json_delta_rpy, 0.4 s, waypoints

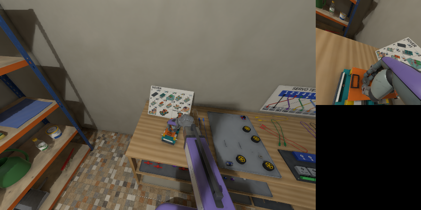R 631 179 913, -1 0 -100, 65 76 -1, 18, tips 15 30 121, 24 64 123, 6 64 123, -8 28 69, -16 30 60. Base. Camera 40 186 1680, 75 13 -65, 17 -99 0

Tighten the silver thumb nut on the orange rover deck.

{"arm": {"position": {"x": -1.1, "y": 1.7, "z": 0.0}, "rotation": {"roll": 0.0, "pitch": -0.8, "yaw": -49.3}, "grip": 0.04, "thumb": {"thumb_x": 2.2, "thumb_y": 10.2, "thumb_z": -3.2}, "index": {"index_x": -1.4, "index_y": -7.5, "index_z": -1.7}, "middle": {"middle_x": -0.2, "middle_y": -4.8, "middle_z": -1.7}, "ring": {"ring_x": 0.0, "ring_y": -0.8, "ring_z": -4.4}, "little": {"little_x": -0.2, "little_y": 0.4, "little_z": -2.1}}, "base": {"forward": -0.2, "left": 0.2, "turn_left": 0.0}}
